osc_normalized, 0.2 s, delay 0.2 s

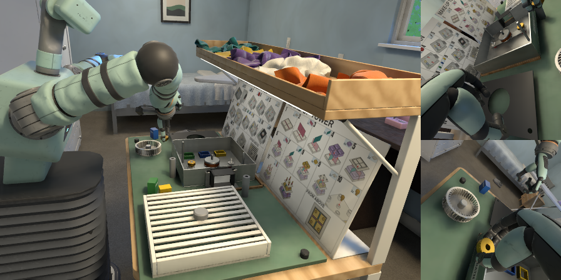R 423 28 125, 0 0 -100, 26 97 0, 20, tips 12 22 104, 18 56 105, 3 55 105. L 498 286 146, 1 0 -100, -64 77 0, 19, tips 14 -17 90, 14 -61 92, 5 -36 62. Base. Camera 296 -978 521, 27 89 -37, 96 -27 4

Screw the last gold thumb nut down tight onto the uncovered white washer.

[0.307, -0.091, 0.018, 0.000, 0.000, 0.000, 0.86, 0.000, 0.000, 0.000, 0.000, 0.000, 0.000, 0.000, 0.000, 0.000, 0.003, -0.002, -0.001, 0.000, 0.000, 0.000, 0.52, 0.000, 0.000, 0.000, 0.000, 0.000, 0.000, 0.000, 0.000, 0.000, 0.000, 0.000, 0.000]
